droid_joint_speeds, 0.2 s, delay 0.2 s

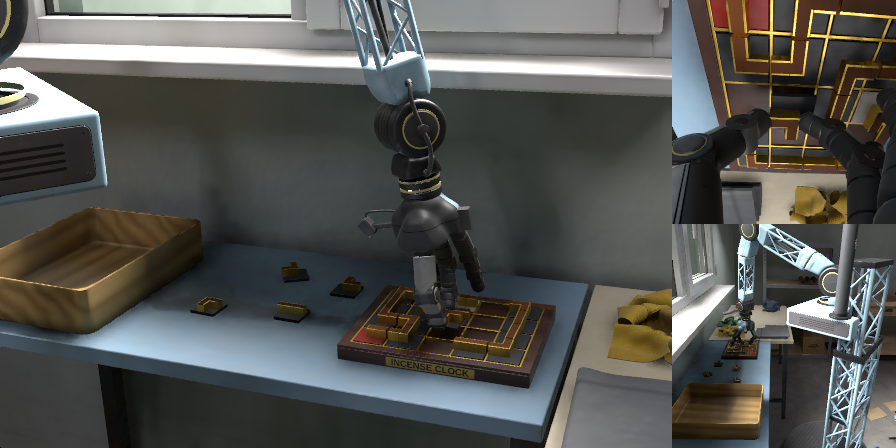R joints -10 58 -11 111 18 5 -51, 672 -20 67, 12 -12 -98, 78 62 2, 26, tips 0 -25 175, 30 95 176, 0 24 178, -30 98 176. Torso joints 692. Camera -61 -992 624, 47 82 -33, 86 -51 -3

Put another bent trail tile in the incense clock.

[0.01, 0.05, 0.02, -0.02, 0.00, -0.03, 0.01, 0.93, 0.000, 0.000, 0.000, 0.000, 0.000, 0.000, 0.000, 0.000, 0.000, 0.000, 0.000, 0.000, 0.000]
